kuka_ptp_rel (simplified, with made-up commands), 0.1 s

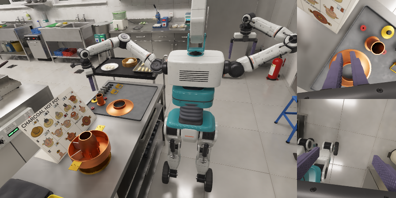R joints -16 115 54 118 -50 106 -131, 300 -308 329, 0 0 -100, 0 -100 0, 128. L joints 143 54 51 81 61 87 -16, -91 689 233, 0 1 -100, 78 63 0, 18. Torso joints 377. Base. Camera -1033 -14 859, 78 25 -57, 25 -97 -8

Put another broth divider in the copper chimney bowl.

L: PTP_REL {A1 -0.53, A2 -0.26, A3 0.96, A4 0.14, A5 -0.03, A6 -0.34, A7 -0.01}
